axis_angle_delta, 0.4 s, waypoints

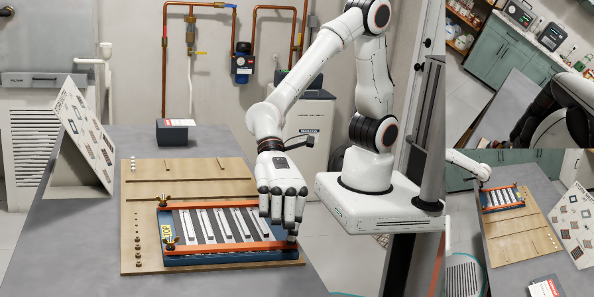R 431 381 73, 0 24 -97, 0 97 24, 0, tips 30 63 114, 24 71 178, 9 62 106, -14 57 94, -31 55 85. Base. Camera 796 1361 645, -19 -92 -34, -98 18 5

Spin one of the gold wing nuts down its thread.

position: 1.2 -1.8 0.1; rotation: 0.65 -0.68 -0.34 0.3; thumb: 0.0 0.0 0.0; index: 0.1 -0.4 -0.1; middle: 0.0 0.0 0.0; ring: 0.0 0.0 0.0; little: 0.0 0.0 0.0
base: 0.1 -0.1 0.0
